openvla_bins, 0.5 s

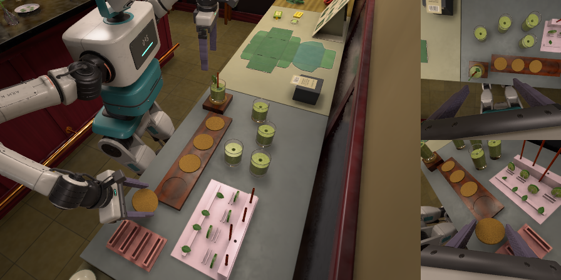R -203 190 732, 41 30 86, 29 85 -43, 84. L -5 -311 860, 3 64 77, -22 75 -62, 128. Camera 760, -3 -64 -77

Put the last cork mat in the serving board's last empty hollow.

143 118 148 135 156 59 157 128 128 128 128 128 128 255
